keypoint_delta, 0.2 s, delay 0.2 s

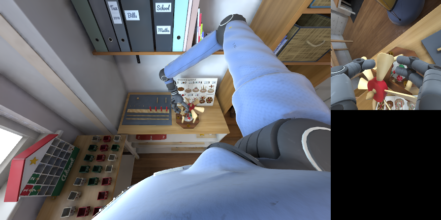R 148 778 552, 40 82 -42, -65 57 50, 48, tips 0 -37 159, 15 34 160, -15 35 160. Base. Head -23 53. Camera 976, 0 80 60, 100 0 0

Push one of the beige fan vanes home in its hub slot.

R502504497496504503502498499t500502500i500498500m500498500 B500500500 E501500
